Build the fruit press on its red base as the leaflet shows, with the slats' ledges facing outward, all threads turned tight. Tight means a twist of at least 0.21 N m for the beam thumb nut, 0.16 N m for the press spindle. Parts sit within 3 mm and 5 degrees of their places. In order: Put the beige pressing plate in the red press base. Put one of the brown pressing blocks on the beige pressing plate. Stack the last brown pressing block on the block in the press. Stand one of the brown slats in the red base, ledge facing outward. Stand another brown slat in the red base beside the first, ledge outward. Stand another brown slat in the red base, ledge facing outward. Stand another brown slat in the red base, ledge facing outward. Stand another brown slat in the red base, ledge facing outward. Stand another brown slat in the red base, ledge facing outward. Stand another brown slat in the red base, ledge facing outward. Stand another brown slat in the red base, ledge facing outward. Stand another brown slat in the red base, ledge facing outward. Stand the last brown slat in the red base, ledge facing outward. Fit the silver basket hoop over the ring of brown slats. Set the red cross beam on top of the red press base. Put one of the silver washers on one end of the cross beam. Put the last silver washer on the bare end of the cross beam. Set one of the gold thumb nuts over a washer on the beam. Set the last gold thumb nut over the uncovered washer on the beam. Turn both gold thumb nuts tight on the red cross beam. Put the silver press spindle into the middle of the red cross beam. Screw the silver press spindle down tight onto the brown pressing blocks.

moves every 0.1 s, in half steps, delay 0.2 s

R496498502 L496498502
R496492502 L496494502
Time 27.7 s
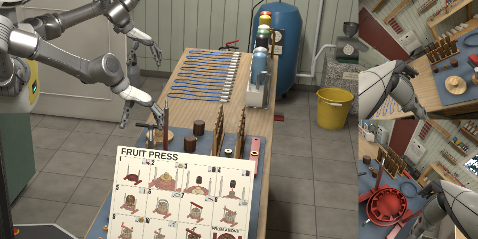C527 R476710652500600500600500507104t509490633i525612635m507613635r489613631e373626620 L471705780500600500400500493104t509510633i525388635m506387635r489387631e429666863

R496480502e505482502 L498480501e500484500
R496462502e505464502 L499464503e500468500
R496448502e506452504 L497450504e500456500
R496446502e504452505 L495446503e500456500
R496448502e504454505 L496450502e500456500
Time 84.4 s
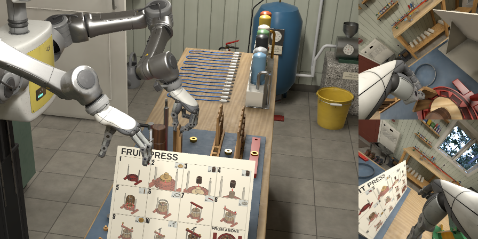C527 R470690568500600500598500481104t509490633i525612635m507613635r489613631e362605565 L509723669480598503404480517004t516464636i520445631m507443630r489456571e486650760

L496502503502504500500
L496506501504508499500
L496506501
L498506502
L498508502
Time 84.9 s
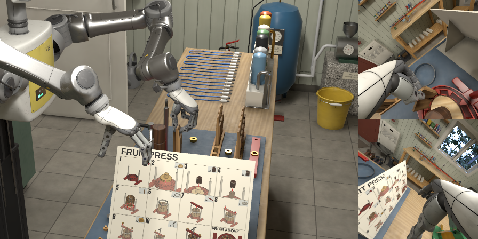C527 R470690568500600500598500481104t509490633i525612635m507613635r489613631e362605565 L508724669480598506404480520004t516464636i520445631m507444630r489456571e486650760

L498508502
L498508502
L498510502
L496510503
L496510503
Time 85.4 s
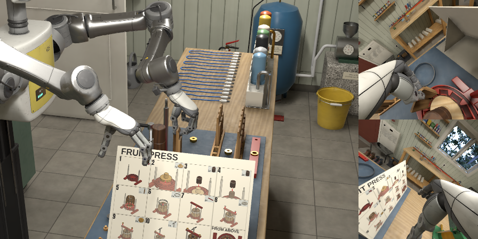C527 R470690568500600500598500481104t509490633i525612635m507613635r489613631e362605565 L509727669480598506404479520004t516464636i520445631m507444630r489456571e487652759

L496510503
L496510503
L498510502
L498510502
L498510502
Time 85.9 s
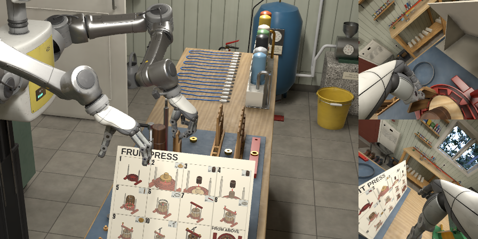C527 R470690568500600500598500481104t509490633i525612635m507613635r489613631e362605565 L508730669480598506404480520004t516464636i520445631m507443630r489456571e487654759

L498508502
L499504504
hold
L496500503
hold
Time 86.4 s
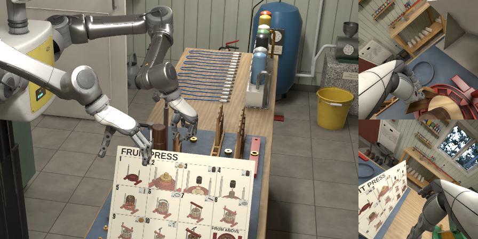C527 R470690568500600500598500481104t509490633i525612635m507613635r489613631e362605565 L508732669480598506404480520004t516464636i520445631m507444630r489456571e487656759

hold
hold
Lt499504499i498490502m501490502
Lt498513498i498491500m500491500
Lt498511497i498492500m500492499
Lt498515497i497490501m501492501
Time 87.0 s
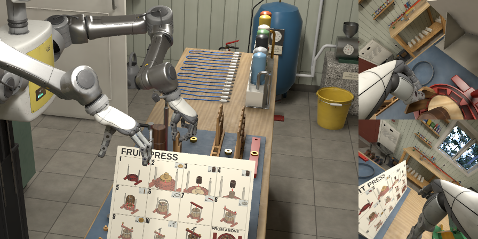C527 R470690568500600500598500481104t509490633i525612635m507613635r489613631e362605565 L508732669480598506404480520012t516467635i520441631m507437631r489456571e487656759

Lt499503500i502491504m500496504
Lt500497501i503495503m500499503
Lt501492502m500502503
Li504500502
Lt501496500
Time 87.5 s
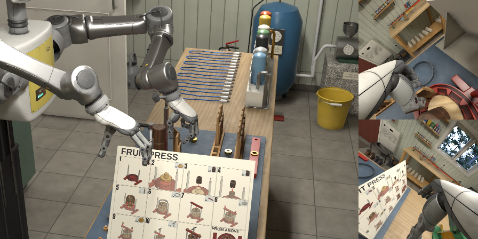C527 R470690568500600500598500481104t509490633i525612635m507613635r489613631e362605565 L508732669480598506404480520026t515474634i522432634m507431634r489456571e487656759

hold
Li501500500
hold
hold
hold
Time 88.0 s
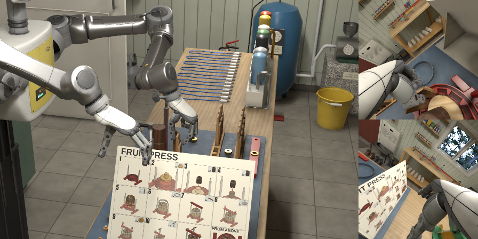C527 R470690568500600500598500481104t509490633i525612635m507613635r489613631e362605565 L508732669480598506404480520022t515470634i525432636m507432635r489456571e487656759

hold
hold
L498476502
L501456506
L510440522e493462518
L523440542500500498500e489460539
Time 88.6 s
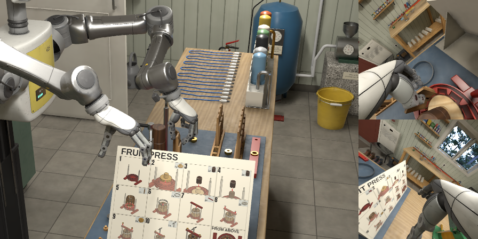C527 R470690568500600500598500481104t509490633i525612635m507613635r489613631e362605565 L508729669480598506404480520022t515470634i525432636m507432635r489456571e487653760

L540458572e486474564
L552484592e484492574
L559502603498498498500e482506577
L559510603e480510575
L559516603e479512569
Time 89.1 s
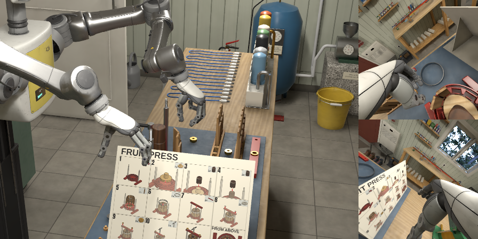C527 R470690568500600500598500481104t509490633i525612635m507613635r489613631e362605565 L518720684481598505404481520022t515470634i525432636m507432635r489456571e483648776

L556520601500500498500e479516561
L554524600499498496500e479518557
L554526599e478518553
L554530599e479518547
L554532598500500498500e481522540
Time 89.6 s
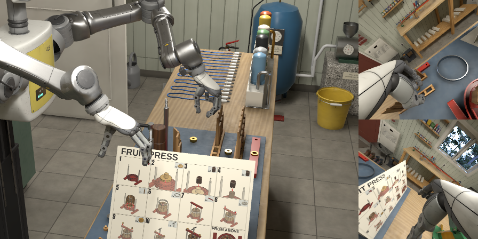C527 R470690568500600500598500481104t509490633i525612635m507613635r489613631e362606565 L534725710483598504403482519022t515470634i525432636m507432635r489456571e477651794

L548538588e486526531
L541542574e492528520
L525550546e499528506
L510554520e504532499
L499546504500500498500e505526495
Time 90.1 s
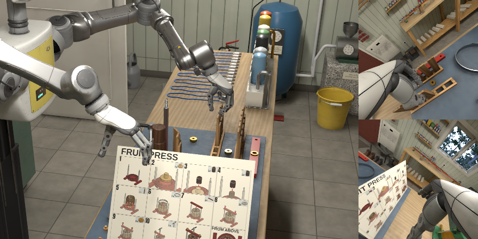C527 R470690568500600500598500481104t509490633i525612635m507613635r489613631e362606565 L547735733483599504403483519022t515470634i525432636m507432635r489456571e473657801

L498532500
L496516501
hold
hold
hold
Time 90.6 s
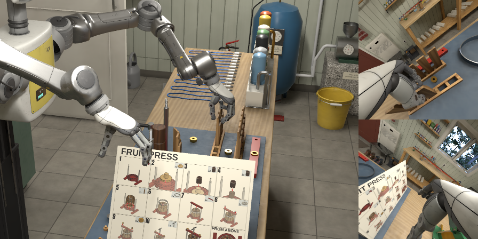C527 R470690568500600500598500481104t509490633i525612635m507613635r489613631e362606565 L547744734484599503403483519022t515470634i525432636m507432635r489456571e474661801

hold
hold
L498498498
hold
L498498498
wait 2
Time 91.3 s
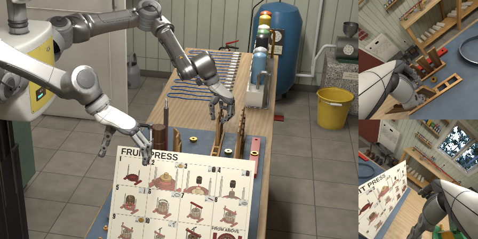C527 R470690568500600500598500481104t509490633i525612635m507613635r489613631e362606565 L547744734484599503403484519022t515470634i525432636m507432635r489456571e474661801

hold
Lt503482498i499515495m499515493
Lt504480497i499516494
Li498516494m499514493
Lt504479495i497515493m499514492
Lt505473492i497515493m499514491
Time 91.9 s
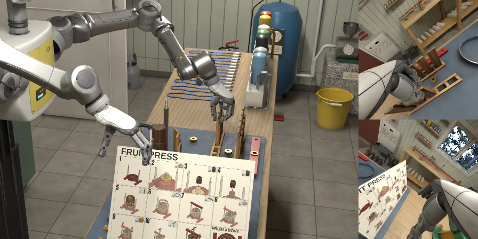C527 R470690568500600500598500481104t509490633i525612635m507613635r489613631e362606565 L547744734484599503403484519005t516462635i525441633m506441631r489456571e474661801

Lt506469489
Lt507465486i499511494
Lm499511493
hold
hold
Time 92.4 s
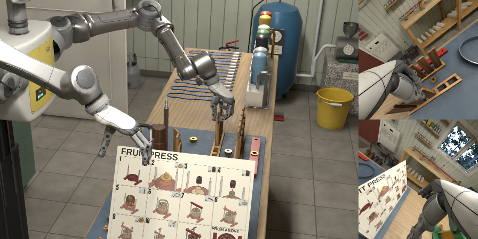C527 R470690568500600500598500481104t509490633i525612635m507613635r489613631e362606565 L547744734484599503403484519004t516463636i525443632m505443629r489456571e474661801

L498478502
L497458496
L487442474500506500500
L476438450500512500500
L466446421500518500500
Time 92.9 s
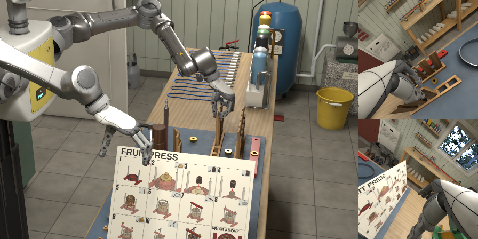C527 R470690568500600500598500481104t509490633i525612635m507613635r489613631e362606565 L547737732484599504404484521004t516463636i526443632m502443629r489456571e473658801

L462458401500522502500e523478453
L461468392500528502500e529484441
L462470391500530502500e529486437
L462472391500530502500e528490433
L461474394500530502500e527490428
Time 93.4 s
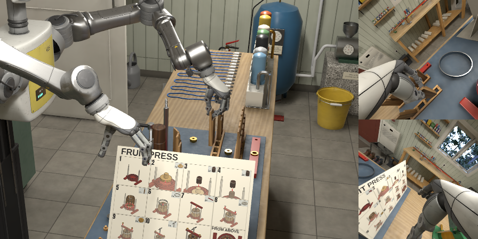C527 R470690568500600500598500481104t509490633i525612635m507613635r489613631e362605565 L538727706484598507410483541004t516463636i526443632m502443629r489456571e479652790

L461474392500530502500e524494426
L459474392500530502500e522494422
L457476392500528500500e519490419
L455476397500526500500
L446476400498520500500
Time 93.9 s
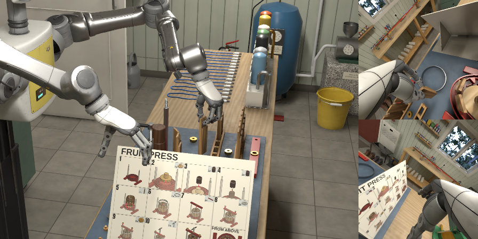C527 R470690568500600500598500481104t509490633i525612635m507613635r489613631e362605565 L528721678486598513425481563004t516463636i526443632m502443629r489456571e485649770

L439478408498516500500
L427484431
L420492456e501490463
L429506489
L443520511
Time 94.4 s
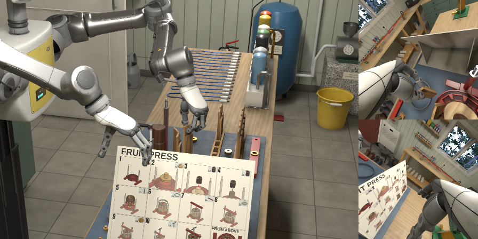C527 R470690567500600500598500481104t509490633i525612635m507613635r489613631e362605565 L511717656487598514433481572004t516463636i526443632m502443629r489456571e486647755

L467528519
L484526513
L495514505
hold
hold
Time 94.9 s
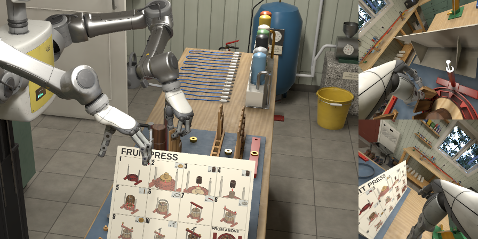C527 R470690568500600500598500481104t509490633i525612635m507613635r489613631e362605565 L503722658487598514433481572004t516463636i526443632m502443629r489456571e486650757

hold
hold
hold
L499500506
L499500506
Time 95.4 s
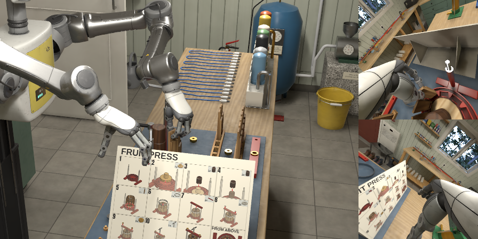C527 R470690568500600500598500481104t509490633i525612635m507613635r489613631e362605565 L503722658487598514433481572004t516463636i526443632m502443629r489456571e486650757

hold
hold
L496498503500502500500
L495500505500508500500
L493504507500512500500
L493506505500508500500
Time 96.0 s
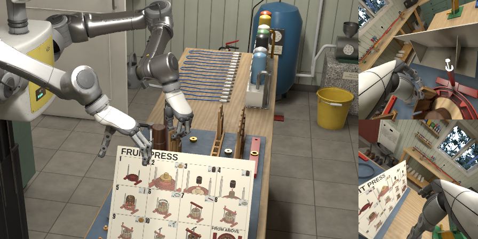C527 R470690568500600500598500481104t509490633i525612635m507613635r489613631e362605565 L503723658487598515435481573004t516463636i526443632m502443629r489456571e486650758

L494506503
L496506503
L498508502
L498510502
L498510502
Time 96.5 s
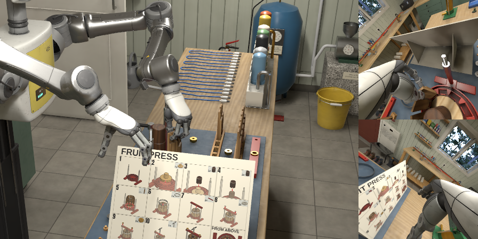C527 R470690568500600500598500481104t509490633i525612635m507613635r489613631e362605565 L502725659488598515437480575004t516463636i526443632m502443629r489456571e487651759

L499510504
L497510505
L497510505
L496510503
L498510502
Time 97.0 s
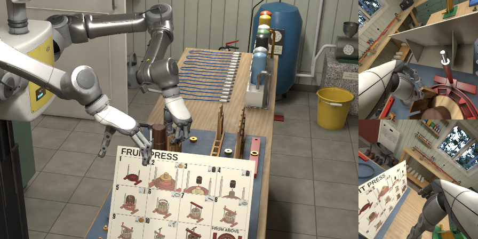C527 R470690568500600500598500481104t509490633i525612635m507613635r489613631e362605565 L502728659488598515437481575004t516463636i526443632m502443629r489456571e487654759

L498510502
L498510502
L498510502
hold
hold
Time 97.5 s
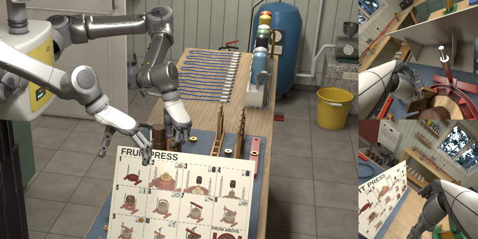C527 R470690568500600500598500481104t509490633i525612635m507613635r489613631e362605565 L502731659488598515437481575004t516463636i526443632m502443629r489456571e487656758

L496498503
hold
hold
hold
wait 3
Lt500500498i500492500m498490501
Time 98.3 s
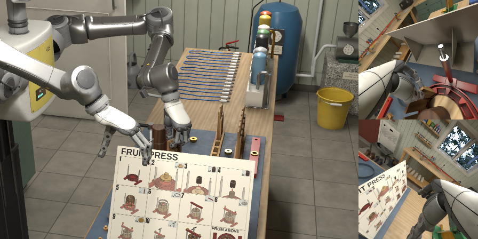C527 R470690568500600500598500481104t509490633i525612635m507613635r489613631e362605565 L502732659488598515437481575004t516463636i526443632m502443629r489456571e487656758

Lt498513498i498492500m499490501
Lt498511497i498492499m500490501
Lt498516498i498490501m500489503
Lt499505500i501494503m502496504
Lt500498501i501500502m503500503
Lt501494501i501504501m504503502
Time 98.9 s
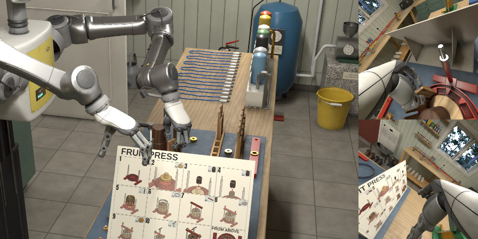C527 R470690568500600500598500481104t509490633i525612635m507613635r489613631e362605565 L502732659488598515437481575029t514476633i524431632m502430631r489456571e487656758

Li500502501m503502501
Lt501497500m502501501
hold
Li500500501
hold
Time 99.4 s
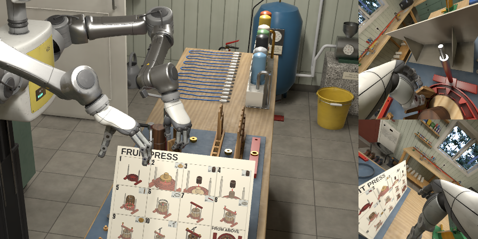C527 R470690568500600500598500481104t509490633i525612635m507613635r489613631e362605565 L502732659488598515437481575023t515471634i525432635m506432635r489456571e487656758

Lt500499500
L498494502
L496476503e498476498
L499454506e496466501
L512438528500494500500e492460524
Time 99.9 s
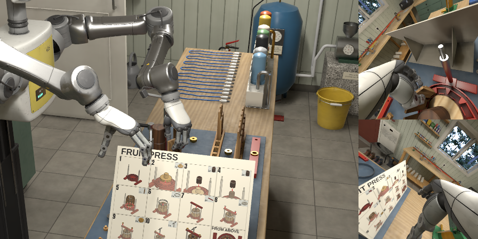C527 R470690568500600500598500481104t509490633i525612635m507613635r489613631e362605565 L502731659488598515437480575022t515470634i525432636m506432635r489456571e487654758

L529438555498488500500e489466547
L545458587498480500500e485476568
L556480607498474502500e482492583
L561496614496470503500e478500586
L561504614496468501500e476504578
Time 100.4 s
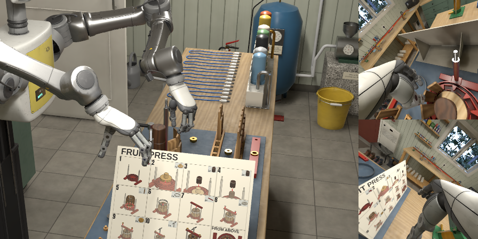C527 R470690568500600500598500481104t509490633i525612635m507613635r489613631e362605565 L509718672486598513430481568022t515469634i525432636m506432635r489456571e483647773

L559510613498466500500e474508576
L557514613498466500500e475512568
L557518613496466501500e472510565
L557520613496466499500
L557522613498468498500
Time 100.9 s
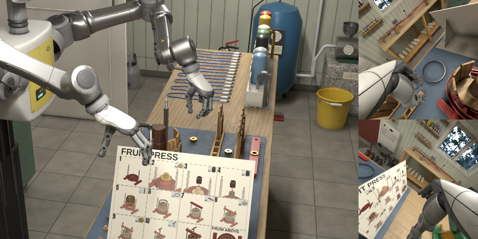C527 R470690568500600500598500481104t509490633i525612635m507613635r489613631e362605565 L525721701482598504413482545022t515469634i525432636m506432635r489456571e476648794

L556524611498472498500
L556526609498478500500
L556530609500484500500e481514530
L552536602500490498500e488514521
L544542589
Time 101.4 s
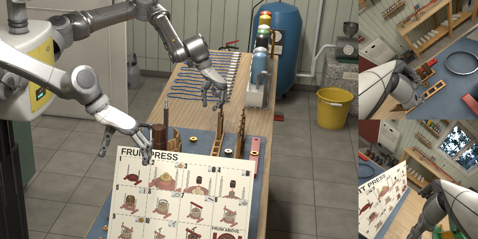C527 R470690568500600500598500481104t509490633i525612635m507613635r489613631e362606565 L541727730482598497404483523022t515469634i525432636m506432635r489456571e469653806

L530552559
L514558530
L503550507
L498534500
L496518499
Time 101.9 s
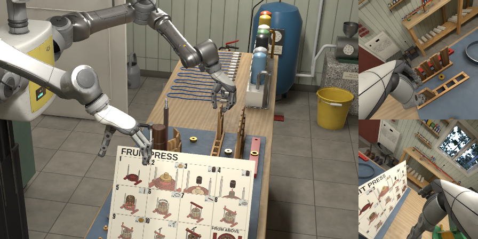C527 R470690568500600500598500481104t509490633i525612635m507613635r489613631e362605565 L550741747482598496403483520022t515469634i525432636m506432635r489456571e468659808

hold
hold
hold
hold
hold
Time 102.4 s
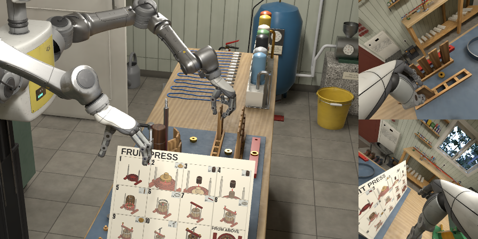C527 R470690568500600500598500481104t509490633i525612635m507613635r489613631e362605565 L550744746483598496403484520022t515469634i525432636m506432635r489456571e469661808

L498498498
hold
L498498498
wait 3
Lt503484499i499515495m499515493
Lt504480497i499516494
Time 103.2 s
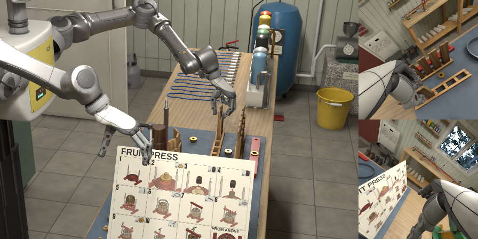C527 R470690568500600500598500481104t509490633i525612635m507613635r489613631e362605565 L550744746483598496403484520022t515469634i525432636m506432635r489456571e469661808

Li498516494m500514493
Lt504479494i497515492m500514492
Lt505472491i497515492m500514490
Lt506470490i498515493m498514491
Lt506467487
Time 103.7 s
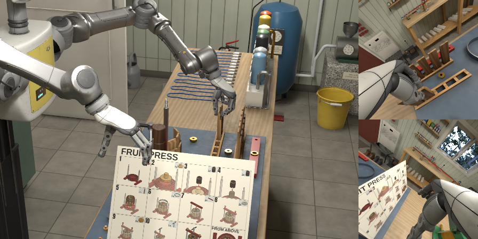C527 R470690568500600500598500481104t509490633i525612635m507613635r489613631e362605565 L550744746483598496403484520004t516464635i523443631m507443630r489456571e469661808

hold
Lt506468487
hold
hold
L498478500
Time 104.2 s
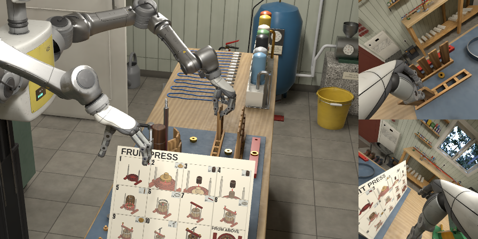C527 R470690568500600500598500481104t509490633i525612635m507613635r489613631e362605565 L550744746483598496403484520004t516463636i525444632m507443629r489456571e469661808

L498452498500502500500
L497420494500508500500e496456499
L492402489500514500500e495448497
L485390474500518500500e495448495
L475388458500524502500e498454490
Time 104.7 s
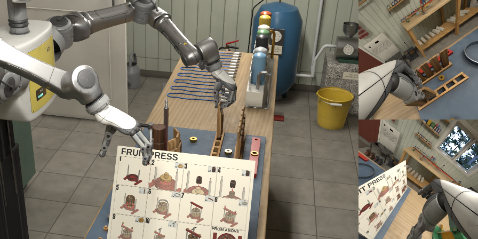C527 R470690568500600500598500481104t509490633i525612635m507613635r489613631e362605565 L550730745483598497404484525004t516463636i525444632m507443630r489456571e467653809

L467396443500528502500e503454483
L458406433500530502500
L450418422500530502500
L441428416500532502500
L434438413500534502500
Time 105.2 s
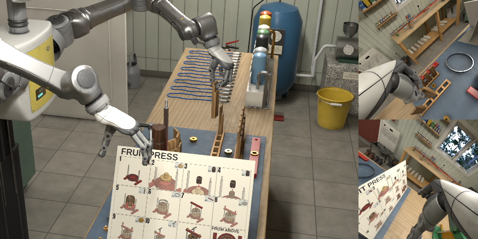C527 R470690568500600500598500481104t509490633i525612635m507613635r489613631e362605565 L541705730482598502413483547004t516463636i525444632m507443630r489456571e467641806

L430446412500536502500e514472465
L426452411500536502500e515474462
L422456411500536502500e517476460
L420460412500536502500e518480458
L418466412500536502500e519482453
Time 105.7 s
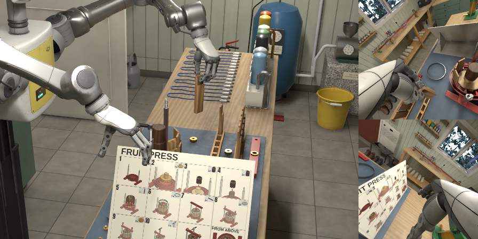C527 R470690568500600500598500481104t509490633i525612635m507613635r489613631e362605565 L523691707483598509433482572004t516463636i525444632m507443630r489456571e469634798

L416472413500534502500e521484449
L414476413498534502500e522486445
L412480413498534502500e523488439
L412486413500532500500e523490432
L413496411500530500500e524494426
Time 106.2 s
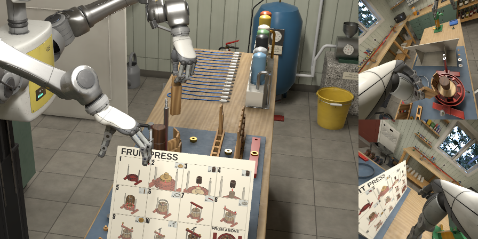C527 R470690568500600500598500481104t509490633i525612635m507613635r489613631e362605565 L501684684486598514458481589004t516463636i525444632m507443630r489456571e474629785

L420508412498530502500e524500424
L432530413498528502500
L451554418500524500500
L485582436500518500500
L518598456498512500500
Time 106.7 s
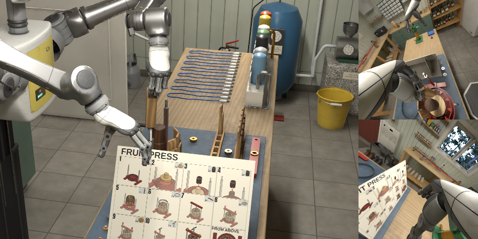C527 R470690568500600500598500481104t509490633i525612635m507613635r489613631e362605565 L482690660490598519483480596004t516463636i525444632m507443630r489456571e481630764

L538602476498506500500e522568467
L543594492e517560480
L537580501e513554491
L527566503e509548496
L515552503e507536493
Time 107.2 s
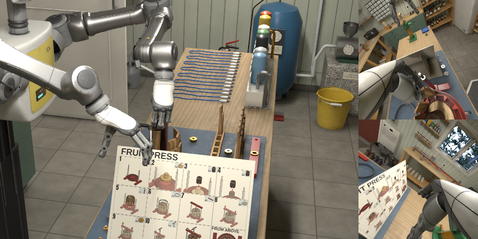C527 R470690568500600500598500481104t509490633i525612635m507613635r489613631e362605565 L490714653490598519489480597004t516463636i525444632m507443630r489456571e486646755

L507536503
L501518504
hold
hold
hold
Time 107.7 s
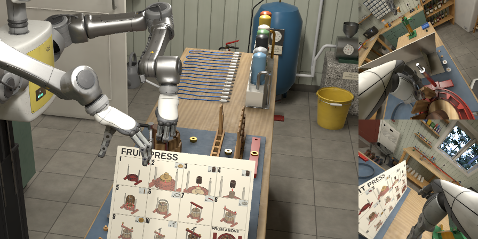C527 R470690568500600500598500481104t509490633i525612635m507613635r489613631e362605565 L492723653491598519489480597004t516463636i525444632m507443630r489456571e487651755

hold
hold
L499498504
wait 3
L499498504
L497500507500498498500
L497502507499496496500
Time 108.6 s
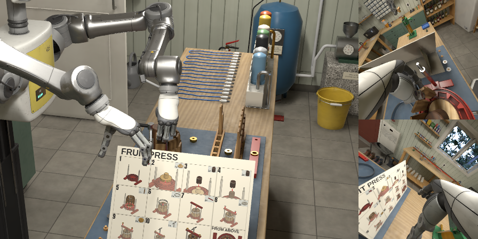C527 R470690568500600500598500481104t509490633i525612635m507613635r489613631e362605565 L493722653491598519488480597004t516463636i525444632m507443630r489456571e487651755

L497502507499494496500
L499502506499496496500
L499504504
L498506502
L498508502
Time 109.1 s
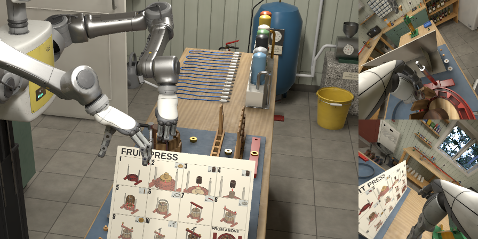C527 R470690568500600500598500481104t509490633i525612635m507613635r489613631e362605565 L493723654493598518485481597004t516463636i525444632m507443630r489456571e487651756

L498510502
L496510503
L496510503
L497510505
L499510504
